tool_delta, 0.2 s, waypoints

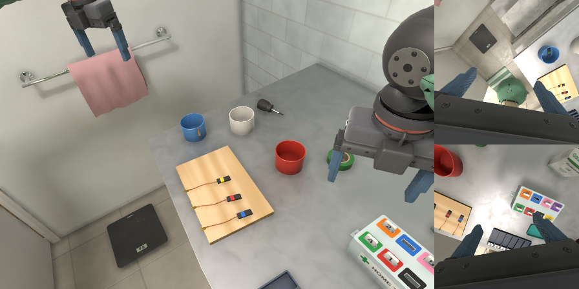R 195 347 236, 0 100 0, 91 0 -43, 96. L -313 271 626, 0 100 0, 92 0 -40, 110. Camera 542, -8 71 70, 99 12 0

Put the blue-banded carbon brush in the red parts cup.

R494455517500500525478 L500500500500500500500
